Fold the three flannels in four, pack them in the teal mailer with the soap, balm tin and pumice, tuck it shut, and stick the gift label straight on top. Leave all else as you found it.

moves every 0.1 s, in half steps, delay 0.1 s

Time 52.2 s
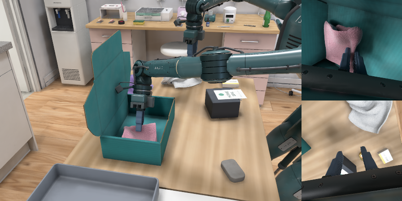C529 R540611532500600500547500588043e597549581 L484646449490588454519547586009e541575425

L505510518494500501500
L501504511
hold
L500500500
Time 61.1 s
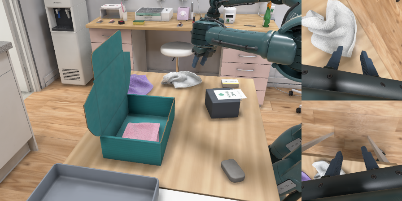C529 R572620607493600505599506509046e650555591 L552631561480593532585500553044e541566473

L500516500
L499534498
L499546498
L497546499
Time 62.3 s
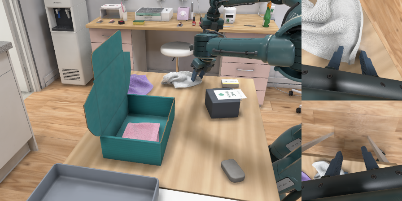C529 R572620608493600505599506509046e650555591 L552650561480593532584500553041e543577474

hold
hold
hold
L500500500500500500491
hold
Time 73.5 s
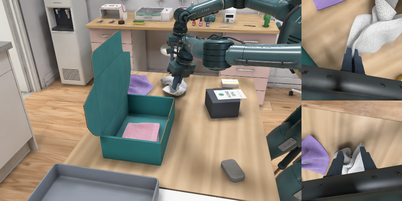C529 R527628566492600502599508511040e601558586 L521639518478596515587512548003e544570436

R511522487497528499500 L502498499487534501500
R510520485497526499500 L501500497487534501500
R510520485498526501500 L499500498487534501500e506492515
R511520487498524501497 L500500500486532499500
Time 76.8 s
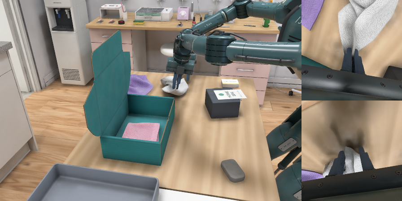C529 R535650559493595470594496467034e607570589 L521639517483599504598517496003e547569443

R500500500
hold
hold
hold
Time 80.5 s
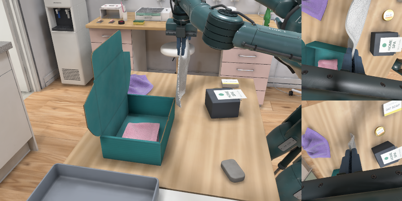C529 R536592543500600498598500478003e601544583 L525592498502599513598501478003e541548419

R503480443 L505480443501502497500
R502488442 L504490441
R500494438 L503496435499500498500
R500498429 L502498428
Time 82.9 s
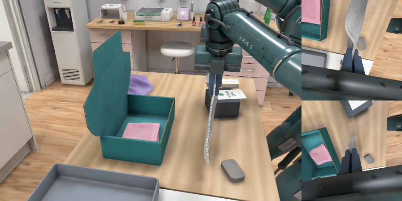C529 R549590459500600500598500478003e573530531 L539590414503599514598500478003e573557344

L498500501
hold
hold
R500500500
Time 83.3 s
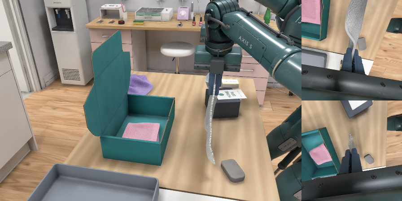C529 R549590460500600500598500478003e573530531 L539590414503599513598500478003e573557344

hold
hold
hold
hold
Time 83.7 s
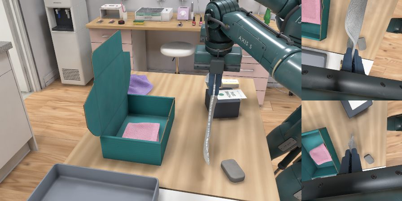C529 R549590460500600500598500478003e573530531 L539590414503599513598500478003e573557344

hold
hold
hold
hold
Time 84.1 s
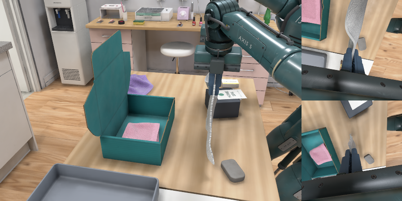C529 R549590460500600500598500478003e573530531 L539590414503599513598500478003e573557344

hold
hold
hold
hold
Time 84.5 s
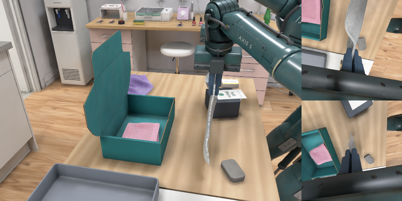C529 R549590460500600500598500478003e573530531 L539590414503599513598500478003e573557344

hold
hold
hold
hold
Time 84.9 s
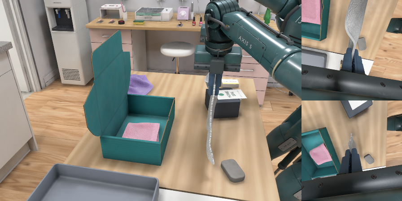C529 R549590460500600500598500478003e573530531 L539590414503599513598500478003e573557344

hold
hold
hold
R498510501 L497512499
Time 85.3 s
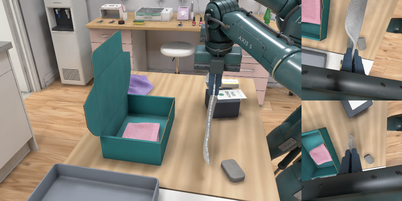C529 R549590460500600500598500478003e573530531 L539590414503599513598500478003e573557344

R496520502 L496524500
R493528504 L493532499
R490532503 L491534500
R489532504 L488534502
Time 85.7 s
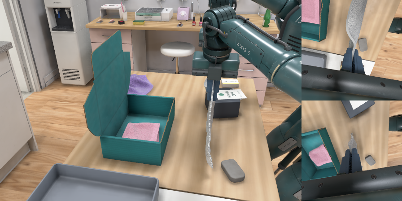C529 R548594460500600500598500478003e572532531 L538595414503599513598500478003e573559344

R487532505 L486534503
R482530505 L483532502
R480528504 L480530502
R476526506500500500500 L475528505e489500509
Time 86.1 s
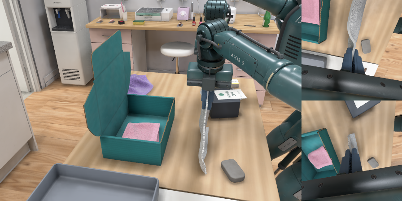C529 R545601461500600500598500478003e570536531 L534602414503599513598500478003e572561344

R474528507 L473528506e487498509
R470526508 L469526506
R470526508 L469526506
R470526508 L469528506
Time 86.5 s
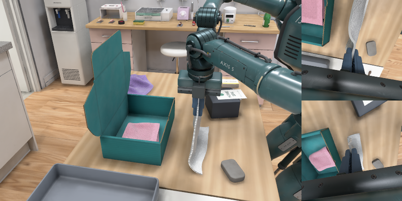C529 R539607463500600500598500478003e569540531 L528608416503599514598500478003e569561346

R469526506 L470528508
R470528508 L472526507
R472528507 L472528507
R472528507 L472528507
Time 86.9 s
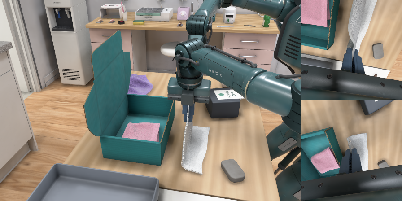C529 R532613464500600500598500478003e567544530 L522614417503599514598500478003e566563349

R470530508 L472530507
R470530508 L471530505
R472528507 L472530507
R475526505 L473526506
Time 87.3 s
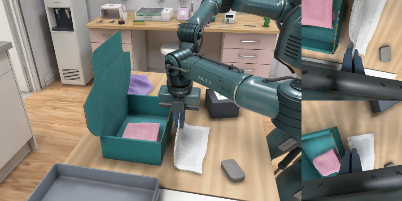C529 R525620465500600500598500478003e565550527 L515621419503599514598500478003e561565353

R476526506 L477524504
R480522504 L480522504
R484518504 L484518504
R490510503 L489510501
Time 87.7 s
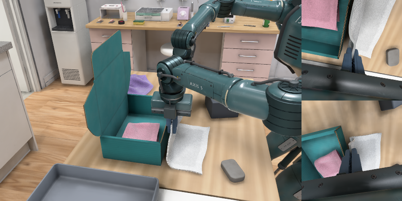C529 R521624466500600500598500478003e565553526 L511626420503599514598500478003e559567355

hold
hold
hold
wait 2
R505502497502502504500 L505502497500502504500
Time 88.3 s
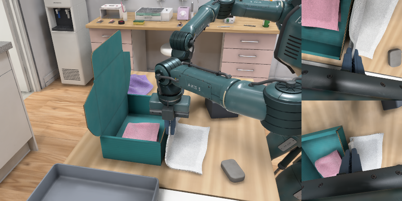C529 R521625467500600500598500478003e565554526 L510626420503599514598500478003e558567356

R513504495503502510500 L511504494501502511500
R518506492503502514500 L514506492502502512500
R520506491504502516500 L514508492503502514500
R520510491504502516500 L513510491504502516500
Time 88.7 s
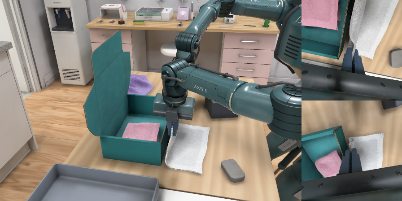C529 R523626466494600502597506477003e565552527 L512627419497599515597506477003e561567353

R522512490502502517500 L515512490505504518500
R524512489503502519500 L517512489505504518500
R522512490505502518500e503478485 L515512490503502519500
R522516490505502518500 L515516490503502519500
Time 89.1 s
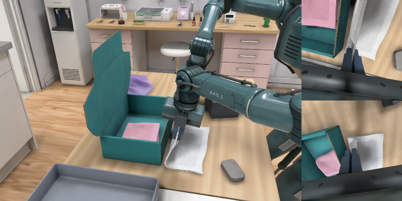C529 R527628464481598504595519476003e565549526 L515630417485597519595519476003e568568347

R522518490505502518500 L516520491503502519500
R524522489505502518500 L516520491503502519500
R523524487505504518500 L517522489503502519500
R521526488505504518500 L517524489503504519500
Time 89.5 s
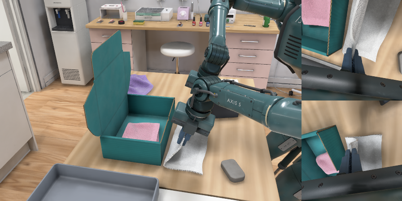C529 R532632461468594508591533475003e566546522 L518633415472594521591533475003e575569342

R522526490505502518500 L515526490505504518500
R520526491504502516500e498516471 L514524492504502516500
R518526492505502513500e494536481 L514524492503500514500
R517526493504502511500e492542490 L512524493502500512500
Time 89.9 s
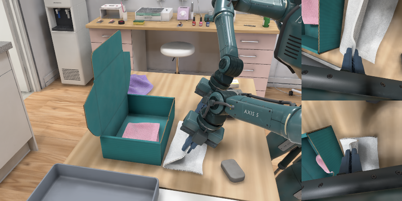C529 R537638459457589512586545475003e566547515 L522639413461589525586545475003e582570338

R517526493503502510500e493544492 L512524493501502511500
R515526494503502510500e494548494 L511524494500502509500
R515528494503502510500e495552496 L511526494500500509500
R515526494502502508500e497546495 L509524495500500509500
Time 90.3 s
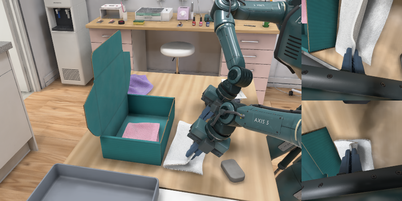C529 R540643458450585515582552475003e564557513 L524644412454585526582552475003e586570337

R513524495501500506500e498538492 L509522495502500508500
R510520497503500505500e501530493 L507520496
R508518498e502526495 L505516497499500503500e498504501
R505510497501502502500e501518497 L502508499499500503500
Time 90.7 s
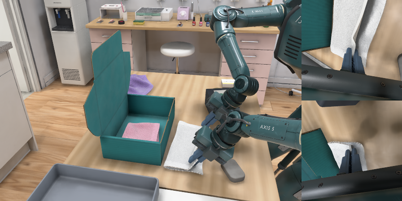C529 R543649456446582517579557475003e564565512 L526649411450582527579556475003e587572336

hold
R501502502500500500500
hold
R498500501500500500510 L499500498500500500510
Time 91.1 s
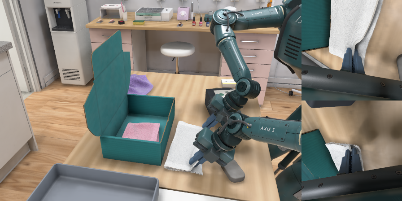C529 R544650456445582517578557475003e564568511 L526650411449582527578557475003e587571336

R496500502500500500505 L497500499500500500505
R495498503500500500507e500510512 L494498501500500500509
R494498501 L495498503
R494498501500500500514 L496498502500500500508
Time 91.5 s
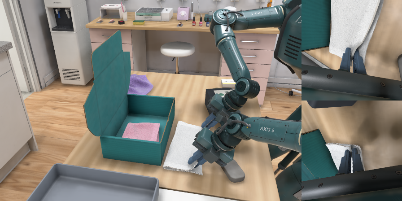C529 R543650456445582517578557475006e564568512 L526650411449582527578557475013e586571337

R497496499 L497498499
R500494500 L499496498
R504490500 L504490498
R510484497 L509484495
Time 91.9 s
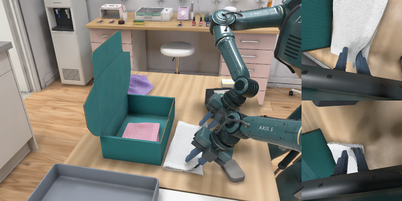C529 R543649457445582517578557475020e564568513 L525649411449582527578557475021e586571337

R515474494 L514476492
R519468494500500500503 L516472491
R518466495 L515472494
R513466495 L512474493500500500504
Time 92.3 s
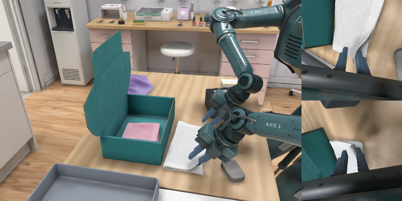C529 R545644456445582517578557475023e564566513 L528644409449582527578557475021e590569335

R506464499501498497500 L507476496500498500500
R501462502502496495500 L503478501501496497503
R496460505502492492500 L499478507500492496500
R495458507501488490504 L498480508501490493503
